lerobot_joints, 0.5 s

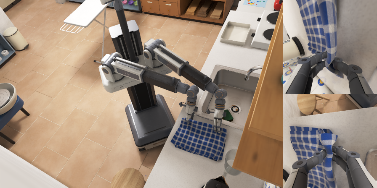R joints -42 89 230 -20 -86 -93, 600 210 959, 26 -22 -94, -67 66 -34, 0, tips 0 -14 144, 12 3 146, -12 4 146. L joints 26 84 182 39 -62 -85, 737 352 958, 60 -33 -73, -46 60 -65, 0, tips 0 6 145, 12 -7 145, -12 -6 147. Torso joints 689. Camera 1329 -107 2336, -62 4 -78, 28 94 -17
{"right_j1.pos": -41.7, "right_j2.pos": 89.2, "right_j3.pos": 229.9, "right_j4.pos": -20.0, "right_j5.pos": -86.4, "right_j6.pos": -93.3, "right_grip.pos": 0, "right_thumb_x.pos": 0.0, "right_thumb_y.pos": -13.7, "right_thumb_z.pos": 144.4, "right_index_x.pos": 11.5, "right_index_y.pos": 3.2, "right_index_z.pos": 145.5, "right_middle_x.pos": -11.5, "right_middle_y.pos": 3.9, "right_middle_z.pos": 146.0, "left_j1.pos": 25.9, "left_j2.pos": 84.2, "left_j3.pos": 182.2, "left_j4.pos": 39.2, "left_j5.pos": -62.0, "left_j6.pos": -84.6, "left_grip.pos": 0, "left_thumb_x.pos": 0.0, "left_thumb_y.pos": 5.7, "left_thumb_z.pos": 145.0, "left_index_x.pos": 11.5, "left_index_y.pos": -6.8, "left_index_z.pos": 145.4, "left_middle_x.pos": -11.5, "left_middle_y.pos": -5.9, "left_middle_z.pos": 146.9, "t1.pos": 688.6}

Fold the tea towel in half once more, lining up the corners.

{"right_j1.pos": -42.4, "right_j2.pos": 88.1, "right_j3.pos": 228.3, "right_j4.pos": -18.9, "right_j5.pos": -85.8, "right_j6.pos": -91.6, "right_grip.pos": 0, "right_thumb_x.pos": 0.0, "right_thumb_y.pos": 13.3, "right_thumb_z.pos": 129.3, "right_index_x.pos": 11.5, "right_index_y.pos": -17.3, "right_index_z.pos": 134.2, "right_middle_x.pos": -11.5, "right_middle_y.pos": -17.6, "right_middle_z.pos": 133.7, "left_j1.pos": 26.4, "left_j2.pos": 83.2, "left_j3.pos": 181.5, "left_j4.pos": 39.4, "left_j5.pos": -61.8, "left_j6.pos": -86.2, "left_grip.pos": 0, "left_thumb_x.pos": 0.0, "left_thumb_y.pos": -22.9, "left_thumb_z.pos": 126.3, "left_index_x.pos": 11.5, "left_index_y.pos": 14.3, "left_index_z.pos": 134.4, "left_middle_x.pos": -11.5, "left_middle_y.pos": 18.0, "left_middle_z.pos": 133.1, "t1.pos": 688.6}
